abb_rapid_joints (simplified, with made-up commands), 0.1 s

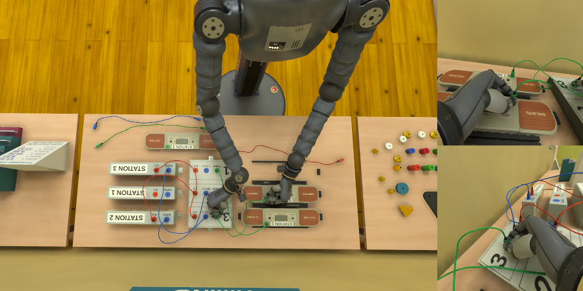R joints 29 8 -36 53 -43 -63 148, 671 -261 60, 73 -4 -68, 8 -99 14, 0, tips 17 38 124, 16 58 126, 7 45 63, -10 43 56, -22 42 51. L joints 23 3 -38 58 -1 -14 74, 621 -28 46, 28 -67 -69, -96 -25 -14, 0, tips 17 -38 123, 16 -58 126, 6 -45 62, -10 -43 56, -22 -42 51. Torso joints 807. Base. Camera 549 -246 1261, -15 1 -99, 8 100 0
T_ROB_R: MoveAbsJ [28.5,8.3,-35.7,53.0,-43.2,-63.2,148.3], v10, fine, tool0;
T_ROB_R: g_MoveTo 0.0;
T_ROB_R: Set_thumb [17.3,38.2,123.6];
T_ROB_R: Set_index [16.3,58.0,126.1];
T_ROB_R: Set_middle [6.5,45.0,62.8];
T_ROB_R: Set_ring [-9.8,42.9,55.8];
T_ROB_R: Set_little [-21.9,41.9,50.6];
T_ROB_L: MoveAbsJ [23.1,3.3,-38.4,57.9,-0.8,-14.0,73.7], v10, fine, tool0;
T_ROB_L: g_MoveTo 0.0;
T_ROB_L: Set_thumb [17.1,-38.2,123.5];
T_ROB_L: Set_index [16.1,-58.0,126.3];
T_ROB_L: Set_middle [6.4,-44.9,62.1];
T_ROB_L: Set_ring [-10.0,-43.3,55.6];
T_ROB_L: Set_little [-21.7,-41.8,50.6];
Set_torso [807.2];
Set_base [0.0,0.0,0.0];

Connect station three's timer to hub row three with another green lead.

T_ROB_R: MoveAbsJ [29.6,7.4,-35.9,49.1,-42.9,-61.6,149.2], v200, fine, tool0;
T_ROB_R: Set_thumb [18.1,65.2,111.0];
T_ROB_R: Set_index [22.0,26.5,110.3];
T_ROB_R: Set_middle [6.5,45.1,62.8];
T_ROB_R: Set_ring [-9.9,43.2,55.6];
T_ROB_R: Set_little [-21.5,41.8,51.2];
T_ROB_L: MoveAbsJ [23.8,2.4,-38.7,54.8,-0.8,-13.4,73.6], v150, fine, tool0;
T_ROB_L: Set_thumb [18.7,-64.9,110.9];
T_ROB_L: Set_index [22.2,-26.7,110.3];
T_ROB_L: Set_middle [6.4,-45.0,62.1];
T_ROB_L: Set_ring [-10.2,-43.6,55.4];
T_ROB_L: Set_little [-21.3,-41.8,50.6];
Set_torso [805.7];
